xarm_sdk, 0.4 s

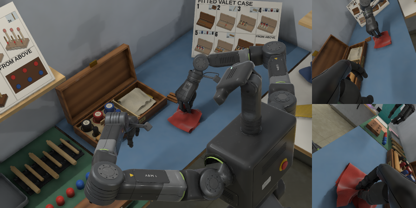R 460 -201 49, 1 0 -100, 0 100 0, 0, tips 15 38 126, 27 48 125, 5 51 126, -10 43 56, -22 42 51. L 431 157 182, 0 0 -100, -53 85 0, 43, tips 15 -18 124, 24 -76 125, 6 -76 125, -10 -40 66, -21 -40 59. Base. Camera -484 926 1496, 51 -51 -69, -73 -68 -5
right.set_servo_cartesian([460.0, -201.2, 49.1, 180.0, 0.3, 180.0])
right.set_gripper_position(0)
right.move_thumb(14.6, 38.2, 125.5)
right.move_index(26.8, 48.1, 125.0)
right.move_middle(5.3, 50.5, 125.9)
right.move_ring(-10.0, 43.2, 55.7)
right.move_little(-21.7, 41.6, 50.9)
left.set_servo_cartesian([431.0, 157.2, 182.5, 179.9, 0.0, -148.1])
left.set_gripper_position(380)
left.move_thumb(15.1, -17.7, 124.2)
left.move_index(23.9, -75.5, 125.3)
left.move_middle(6.0, -75.7, 124.9)
left.move_ring(-9.8, -40.0, 66.0)
left.move_little(-21.2, -39.5, 59.0)
base.move(0.0, 0.0, 0.0)

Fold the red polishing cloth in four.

right.set_servo_cartesian([460.1, -201.1, 48.7, 180.0, 0.3, 180.0])
right.move_thumb(18.6, 71.7, 110.6)
right.move_index(19.0, 35.1, 118.9)
right.move_middle(4.6, 35.8, 117.7)
right.move_ring(-9.9, 42.9, 55.7)
right.move_little(-21.0, 40.8, 51.7)
left.set_servo_cartesian([431.0, 157.1, 182.3, 179.9, -0.1, -148.1])
left.set_gripper_position(384)
left.move_thumb(14.8, -17.6, 123.7)
left.move_index(23.1, -75.9, 124.7)
left.move_middle(6.1, -76.2, 124.8)
left.move_ring(-9.8, -40.0, 65.5)
left.move_little(-21.0, -39.6, 59.0)
base.move(-0.1, 0.0, 0.0)
